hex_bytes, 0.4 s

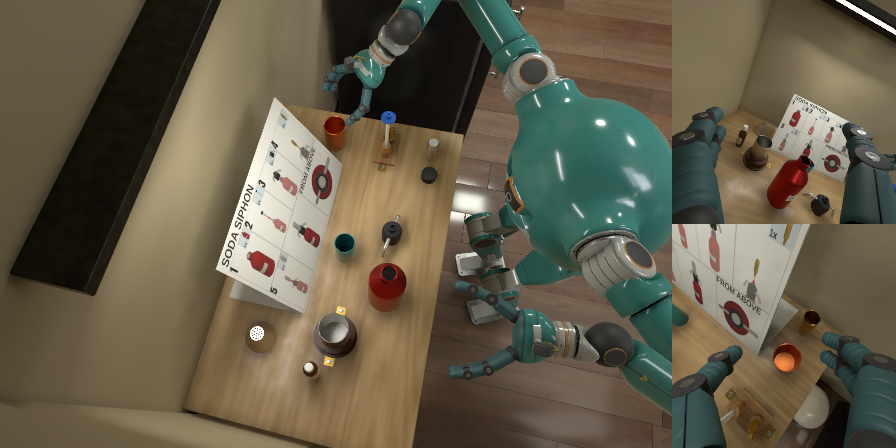R -38 992 729, -62 75 -24, -47 -10 88, 88, tips 0 -56 146, 12 49 147, -12 49 147. L 173 854 153, -99 7 12, 9 -38 92, 126, tips 0 75 145, 12 -74 147, -12 -74 147. Base. Camera 2028, -4 92 38, 100 5 0

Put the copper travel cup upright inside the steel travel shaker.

6488439EF8137FC7EA59580080C8028007D28008007D2800800800800800800800000800800800800800800800800800800800800
